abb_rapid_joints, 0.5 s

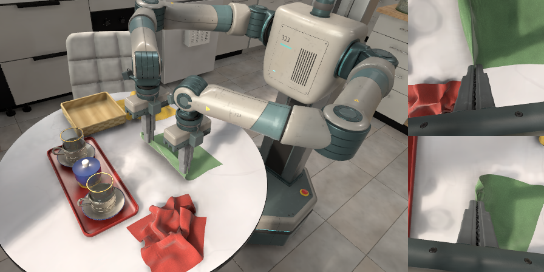R joints 94 29 -96 89 -86 86 -31, 664 -151 797, 0 0 -100, -100 0 0, 2. L joints 91 15 -91 82 91 -89 -23, 658 20 796, 0 0 -100, -100 1 0, 2. Torso joints 538. Camera 1058 428 1409, -58 -50 -64, -72 69 11
T_ROB_R: MoveAbsJ [94.4,29.5,-96.0,88.8,-86.3,86.2,-30.8], vmax, fine, tool0;
T_ROB_R: g_MoveTo 2.2;
T_ROB_L: MoveAbsJ [90.9,15.0,-90.7,82.2,90.9,-89.4,-23.2], vmax, fine, tool0;
T_ROB_L: g_MoveTo 2.1;
Set_torso [537.7];

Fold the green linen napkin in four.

T_ROB_R: MoveAbsJ [91.9,26.1,-96.6,79.0,-87.7,84.5,-37.0], vmax, fine, tool0;
T_ROB_R: g_MoveTo 4.5;
T_ROB_L: MoveAbsJ [89.5,12.0,-92.5,72.3,89.8,-87.0,-30.0], vmax, fine, tool0;
T_ROB_L: g_MoveTo 0.2;
